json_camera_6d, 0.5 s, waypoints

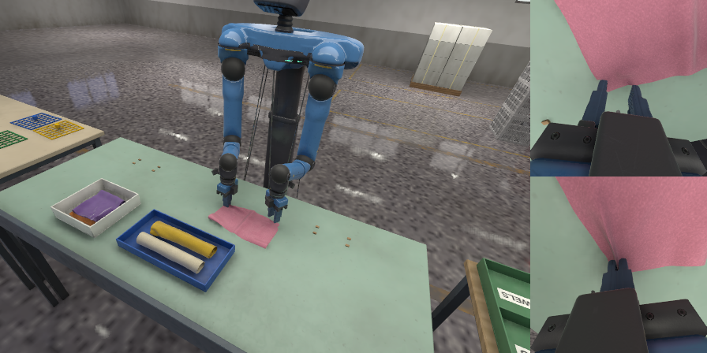R -177 126 1196, -10 83 54, -51 42 -75, 3. L 38 173 1109, -9 82 56, -55 -51 67, 33. Base. Camera 824, 8 -81 -58
{"right": {"position": [-0.177, 0.126, 1.196], "rotation": [0.852, 0.357, -0.384, -0.514, 0.421, -0.748], "gripper": 0.003}, "left": {"position": [0.038, 0.173, 1.109], "rotation": [-0.833, 0.248, -0.494, -0.546, -0.509, 0.665], "gripper": 0.033}, "base": [0.000, 0.000, 0.000]}

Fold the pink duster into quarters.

{"right": {"position": [-0.177, 0.127, 1.198], "rotation": [0.851, 0.358, -0.384, -0.514, 0.422, -0.746], "gripper": 0.006}, "left": {"position": [0.035, 0.177, 1.116], "rotation": [-0.614, 0.413, -0.673, -0.785, -0.408, 0.466], "gripper": 0.036}, "base": [0.000, 0.000, 0.000]}
